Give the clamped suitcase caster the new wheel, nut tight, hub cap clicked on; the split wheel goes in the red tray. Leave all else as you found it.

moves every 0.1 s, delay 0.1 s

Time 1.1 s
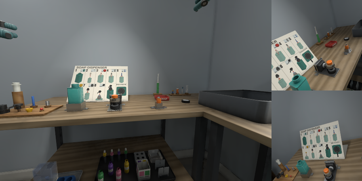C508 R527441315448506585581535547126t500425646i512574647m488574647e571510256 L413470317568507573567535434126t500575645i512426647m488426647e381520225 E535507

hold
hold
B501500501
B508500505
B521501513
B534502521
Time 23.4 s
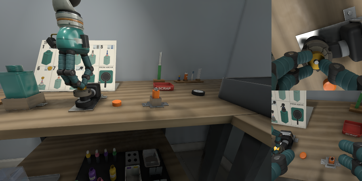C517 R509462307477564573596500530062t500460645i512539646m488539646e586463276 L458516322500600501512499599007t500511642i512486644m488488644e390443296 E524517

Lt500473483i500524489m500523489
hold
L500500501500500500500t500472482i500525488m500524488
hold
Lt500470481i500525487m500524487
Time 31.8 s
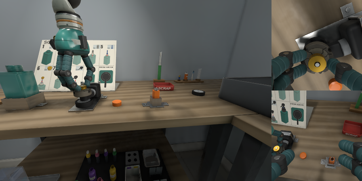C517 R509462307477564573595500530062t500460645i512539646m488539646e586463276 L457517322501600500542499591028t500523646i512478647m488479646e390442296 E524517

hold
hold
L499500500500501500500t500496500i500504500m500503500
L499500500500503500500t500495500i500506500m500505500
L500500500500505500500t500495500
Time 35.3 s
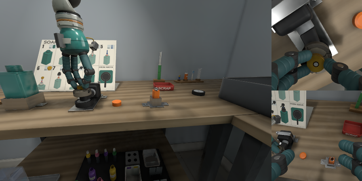C517 R509462307477564573595500530062t500460645i512539646m488539646e586463276 L458517322501600501593500462016t500518645i512485647m488484646e390441295 E524517

L499500499500492500500t500501500i500499500m500499500
L499500498500503500500t500502500i500497500m500498500
L499500498499508500500t500502500i500496500m500496500
L499500499499525501500t500503499i500496500m500496500
L500500500500543501500e499503501
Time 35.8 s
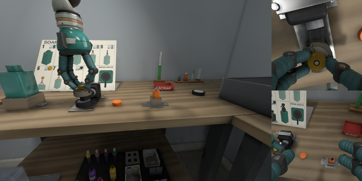C517 R509462307477564573595500530062t500460645i512539646m488539646e586463276 L458517322501600500598500481022t500521646i512482647m488482647e390441296 E524517

L500500500500552501500
L499500500500553501500t500499500i500497500m500499500
L500500500500553501500t500500501i500498500m500499500
L500500500500553501500
L500500500500553501500
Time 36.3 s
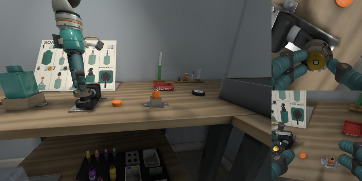C517 R509463307477564573595500530062t500460645i512539646m488539646e586463276 L457517322500600500546500411027t500523645i512479647m488479647e390442296 E524517

L500500500500553501500
L499500500500553501500
L499500500499553501500
L499500500499553501500e498504500
L500500501500554501500
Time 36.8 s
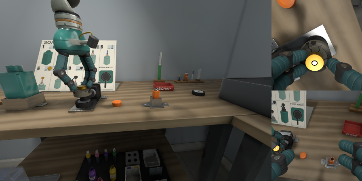C517 R509463307477564573595500530062t500460645i512539646m488539646e586463276 L457517321500600501460501408028t500523646i512478647m488478647e390442295 E524517

L500501501500553501500
L500500501500553501500
L500500500500553501500
L500500500500553501500
L500500500500553501500
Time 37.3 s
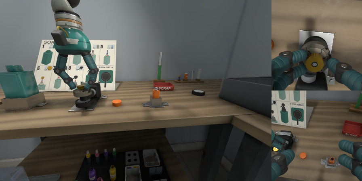C517 R509462307477564573596500530062t500460645i512539646m488539646e586463276 L457517322500600501400500494028t500523646i512478647m488478647e389442295 E524517

L500500501500553501500
L500500501499553501500
L501500501499553501500
L501500500500553501500
L501500500501553501500
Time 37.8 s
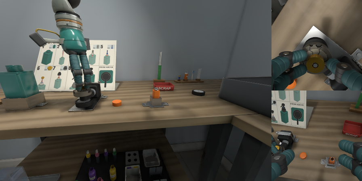C517 R509462307477564573595500530062t500460645i512539646m488539646e586463276 L457517322500600500440500580028t500523646i512478647m488478647e390442296 E524517

L500500500500553501500e499503501
L500500500500553501500
L500501500500553501500
L501500500500549501500
L501500500500531501500
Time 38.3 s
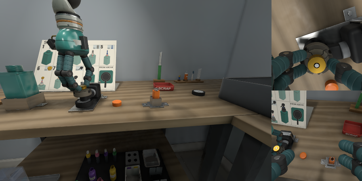C517 R509462307477564573595500530062t500460645i512539646m488539646e586463276 L457517322500600500535499594028t500523646i512478647m488478647e390443296 E524517

L500500500500512500500
L500500499500502500500
hold
hold
L500500501500502500500t500495500i500505500m500504500
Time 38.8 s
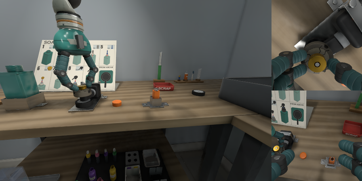C517 R509462307477564573595500530062t500460645i512539646m488539646e586463276 L457517322500600501559499580028t500523646i512478647m488478647e390442296 E524517

L500500501500504500500t500494500i500506500m500505500
L500500500500504500500t500494500i500506500m500505500
Lt500500499i500506500m500505500
L500500500500491500500m500505500
L500500500500477500500t500493498i500503499m500503499
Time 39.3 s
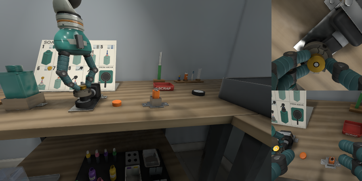C517 R509462307477564573596500530062t500460645i512539646m488539646e586463276 L457517322500600501563499578020t500520646i512483647m488483647e390442296 E524517

L500500500500463499500t500486496i500506497m500506497
L500500501500453499500t500480493i500511495m500511495
L499500500500449499500t500480492i500512495m500513495
L499500499500448499500i500513495m500514495
L499500499500448499500e499503500
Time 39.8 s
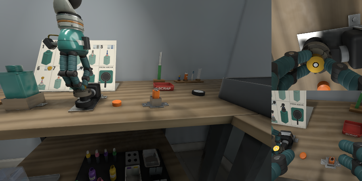C517 R509462307477564573596500530062t500460645i512539646m488539646e586463276 L457517322500600500498500600016t500518646i512485647m488483647e390442296 E524517

L499500499500448499500
L499500500500447499500
L499500500500448499500
L500500499500448499500
L500500499500447499500
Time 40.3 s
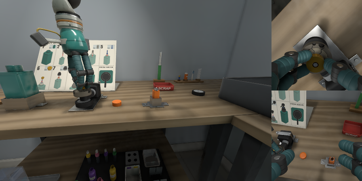C517 R509462307477564573596500530062t500460645i512539646m488539646e586463276 L457517322500600500416500555016t500517646i512485647m488483647e390442296 E524517

L500500500500447499500
L499500500500448500500
L499499499500448500500e499502500
L500500500501448499500
L500500500501447499500
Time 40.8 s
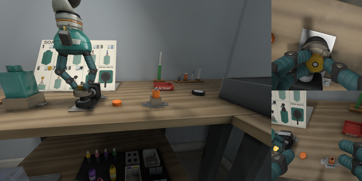C517 R509462307477564573595500530062t500460645i512539646m488539646e586463276 L457517322500600500405500470016t500517645i512485647m488483647e390442296 E524517

L500499500500447499500
L500500500500448499500
L500500500500448499500t500484493i500514494m500515494
L499500500500448499500
L499500500500448499500
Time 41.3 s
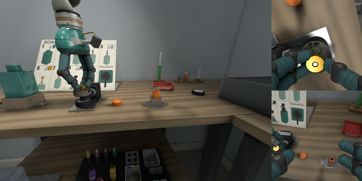C517 R509462307477564573595500530062t500460645i512539646m488539646e586463276 L457517322500600500481500402016t500517645i512485647m488483647e390441296 E524517

L499500500500448499500e500503501
L499499500500447499500
L499500500500447499500
L499500500500447500500
L499499500500448500500
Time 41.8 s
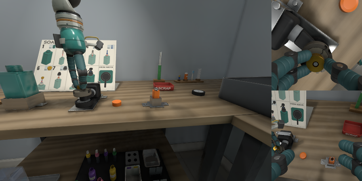C517 R509462307477564573595500530062t500460645i512539646m488539646e586463276 L458517322501600500571500430016t500517645i512485647m488484647e390442296 E524517

L499499500500452499500t500487495i500510496m500510496
L499500500500471499500t500495499i500503499m500503499
L499500499500492500500t500501500i500499500m500499500
L499500499500502501500t500502500i500498500m500498500
L499500499500508501500t500502499i500496500m500497500
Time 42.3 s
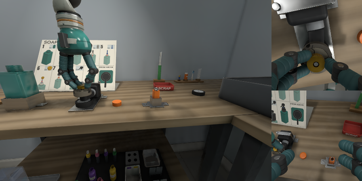C517 R509462307477564573595500530062t500460645i512539646m488539646e586463276 L458517322501600500599499486018t500519646i512484647m488483647e390441296 E524517

L500500499500525501500t500503499i500496500m500496500
L500500500500543501500t500503499i500495500m500496500
L500500500500552501500t500502500
L500500500500553501500e498504500
L499500499499553501500
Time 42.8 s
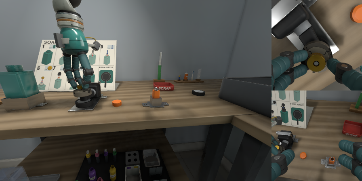C517 R509462307477564573596500530062t500460645i512539646m488539646e586463276 L458517322500600501583501444027t500523645i512479647m488479647e390441296 E524517

L499500500499553501500
L500500500500553500500
L500500500500553501500
L499500500500553501500
L499500501500553501500
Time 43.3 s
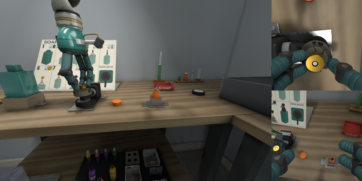C517 R509462307477564573596500530062t500460645i512539646m488539646e586463276 L457517322500600500498500400029t500523645i512478647m488478647e390442296 E524517

L499500500500553501500
L500500500500553501500
L500500501500553501500
L500500501500553501500
L500500501500553501500
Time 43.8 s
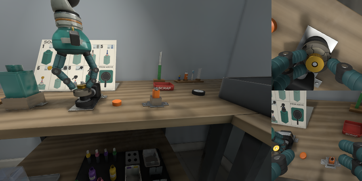C517 R509462307477564573595500530062t500460645i512539646m488539646e586463276 L457517322500600501415501447029t500523645i512478647m488478647e389441295 E524517

L500500500500553502500e500503502
L500500500500553502500
L500501501499553501500
L501500501499553501500
L500500500500553501500
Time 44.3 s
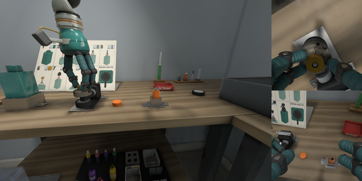C517 R509462307477564573595500530062t500460645i512539646m488539646e586463276 L457517322500600501409500542029t500523645i512478647m488478647e390442296 E524517

L500500500500553501500
L501500500500554501500
L501500500500553501500
L501501500500553501500
L501501500500553501500
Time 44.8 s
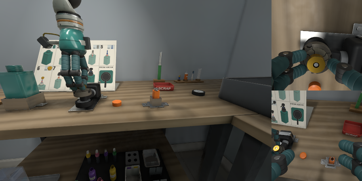C517 R509462307477564573596500530062t500460645i512539646m488539646e586463276 L457517322500600500496500600029t500523645i512478647m488478647e390442296 E524517

L501500500500550501500
L500499500500531500500
L500500500500511500500
hold
hold
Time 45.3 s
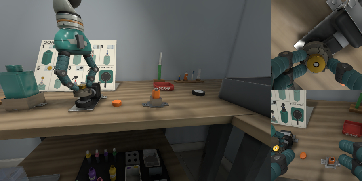C517 R509462307477564573595500530062t500460645i512539646m488539646e586463276 L458517322501600501560499580029t500523645i512478647m488478647e390442296 E524517

L499500500500501500500t500496500i500505500m500504500
L499500499500503500500t500490500m500505500
L499500499500505500500t500495500i500505500m500505500
Lt500501500i500506500m500505500e499505501
L499500499499491500500i500505500m500505500
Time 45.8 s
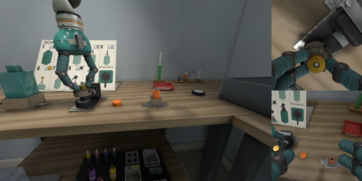C517 R509462307477564573596500530062t500460645i512539646m488539646e586463276 L458517322501600501563499577020t500519646i512482647m488482647e390442296 E524517

L499500500500476500500t500497499i500501500m500501500
L500500500500463499500t500488496i500503498m500503498
L500500500500453499500t500482494i500508496m500509496
L500500500500449499500t500483494i500510496m500510496
L499499499500448499500t500483493i500511495m500512495
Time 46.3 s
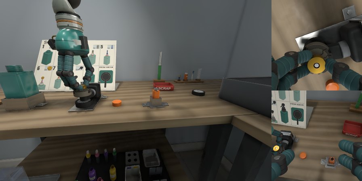C517 R509462307477564573595500530062t500460645i512539646m488539646e586463276 L457517322500600500527499596018t500519646i512485646m488484647e390443296 E524517

L499499499500448499500t500488496i500508497m500509497
L499500499500447499500
L499499499500447499500t500486495i500508497m500511496
L499499500500448499500t500484493i500510496m500512495
L499500500500448499500t500486495i500509497m500511496
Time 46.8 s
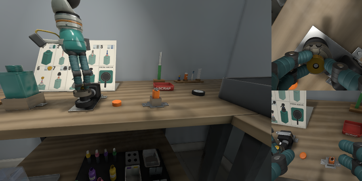C517 R509462307477564573595500530062t500460645i512539646m488539646e586463276 L457517322501600501428500570016t500518646i512486646m488483647e389442295 E524517

L499499499500447499500t500485494i500510496m500513495
L499499499500448499500t500484493i500512495m500514494e499503500
L500499500500448500500m500515494
L499499500500447499500
L499499500500447499500
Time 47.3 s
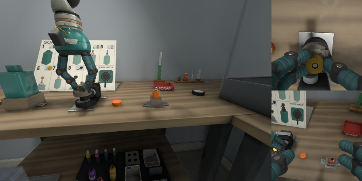C517 R509462307477564573595500530062t500460645i512539646m488539646e586463276 L457517322500600500402500480015t500516645i512485646m488483647e389442296 E524517

L499499500500448499500
L499499500500448499500
L499499500500447500500
L499499500500447500500
L499499500500447499500
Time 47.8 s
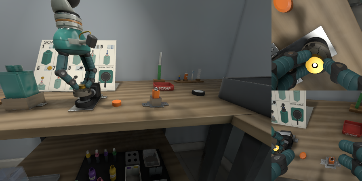C517 R509462307477564573595500530062t500460645i512539646m488539646e586463276 L457517321501600500453501412016t500516645i512485646m488483647e390442295 E524517

L498499500501448499500e497503499
L498499500500447500500
L498499500500447500500
L498499500500447499500
L498499499500448499500
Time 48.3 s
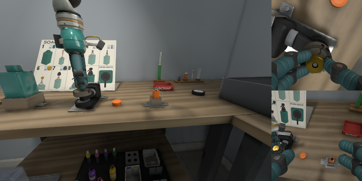C517 R509462307477564573596500530062t500460645i512539646m488539646e586463276 L458517322500600500556500417016t500517645i512485646m488483646e390442296 E524517

L498499499500448500500
L498499499500451500500t500488495i500510496m500511496
L498499498500471500500t500496499i500503499m500504499
L498499498500492500500t500501500i500499500m500499500
L498499498499503500500t500501500i500497500m500497500
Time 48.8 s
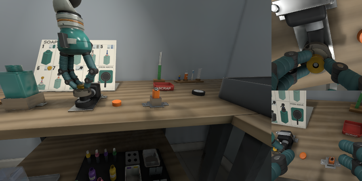C517 R509462307477564573595500530062t500460645i512539646m488539646e586463276 L458517322500600501599500486017t500518645i512485646m488484646e390441296 E524517

L499500498499508500500t500502499i500496500m500496500
L499500499500525501500t500502499i500496500m500496500
L499500499500543501500
L500500499500552501500e497504500
L500500500500553501500i500499500
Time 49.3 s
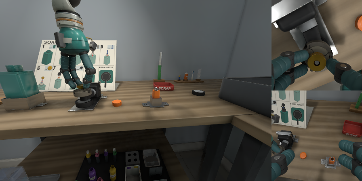C517 R509462307477564573595500530062t500460645i512539646m488539646e586463276 L457517322500600500592500461025t500522645i512481646m488480646e390441296 E524517

L499500500500553501500t500501500i500499500m500499500
L500500500500553501500i500499500
L500500500500553501500i500499500
L500500500500553501500
L499500500500553501500
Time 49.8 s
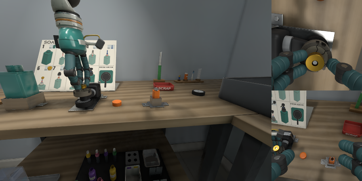C517 R509462307477564573595500530062t500460645i512539646m488539646e586463276 L457517321500600501508501400027t500523645i512479646m488478646e390442296 E524517

L499500500500553501500
L499500500499553501500
L500500501499553501500
L500500501500554501500
L500500501500553501500
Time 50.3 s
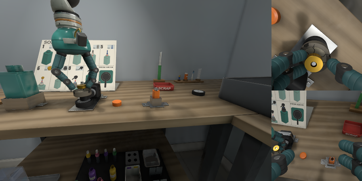C517 R509462307477564573595500530062t500460645i512539646m488539646e586463276 L457517322500600500421500439028t500523645i512478646m488478646e389442295 E524517

L500500500500553501500e499503501
L500500500500553501500
L499500501500553501500
L500499501500553501500
L501500500500553501500
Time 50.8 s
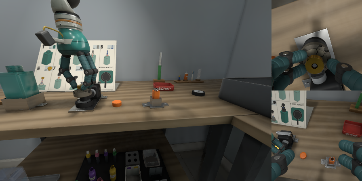C517 R509463307477564573595500530062t500460645i512539646m488539646e586463276 L457517322500600501406500533028t500523645i512478646m488478646e389443295 E524517

L501500500500553501500
L501500501500553501500
L501500501500553501500
L500500500500553501500
L500500500500553501500e500503501
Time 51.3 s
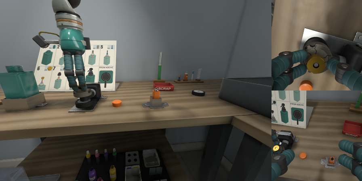C517 R509463307477564573595500530062t500460645i512539646m488539646e586463276 L457517322500600501467500594028t500523645i512478646m488478646e390442296 E524517

L501500500500553501500
L501501500500550501500
L500500499500531501500
L500500499500511500500
hold
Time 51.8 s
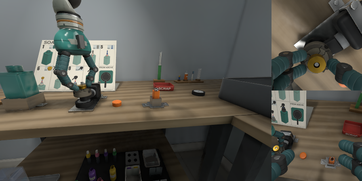C517 R509463307477564573596500530062t500460645i512539646m488539646e586463276 L457517322500600501556499583028t500523645i512478646m488478646e390443296 E524517

L500500500500500500500
Lt500497500i500504500m500504500
L500500501500502500500t500490500i500505500m500510500
L500500501500504500500m500505500
L500500500500504500500t500502500i500505500m500505500
L500501499i500505500m500500499
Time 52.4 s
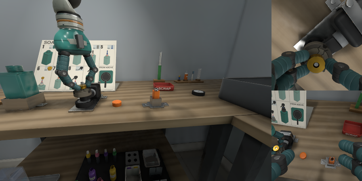C517 R509463307477564573596500530062t500460645i512539646m488539646e586463276 L457517322501600501562499579019t500519646i512482646m488483647e390443296 E524517

L500501499500491500500t500497499i500501500m500502499
L500500500500477500500t500488497i500502499m500505499
L500500501500463499500t500483495i500507497m500510497
L499500500500453499500i500509496
L499500499500449499500i500511496m500511496
